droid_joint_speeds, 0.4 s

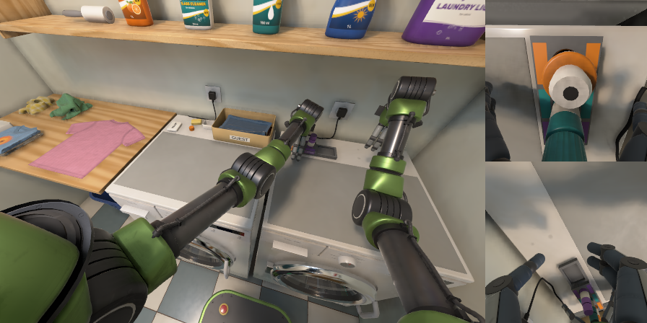R joints 7 58 75 -10 -95 -169, 758 -325 139, 0 0 -100, -92 38 0, 64, tips 0 -41 145, 12 40 146, -12 39 146. L joints -23 67 36 -13 -64 -159, 798 -65 14, 0 0 -100, 100 -8 0, 126, tips 0 102 128, 12 -102 129, -12 -102 129. Torso joints 427. Base. Camera 113 20 583, 66 19 -73, 27 -96 0

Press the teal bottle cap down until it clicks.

[0.00, 0.00, 0.00, 0.00, 0.00, 0.00, 0.49, 0.000, 0.000, 0.000, 0.000, 0.000, 0.000, 0.000, 0.000, 0.000, 0.00, 0.00, -0.05, -0.01, 0.05, 0.01, 0.00, 0.000, 0.000, 0.000, 0.000, 0.000, 0.000, 0.000, 0.000, 0.000, 0.000, 0.000, 0.000, 0.000]
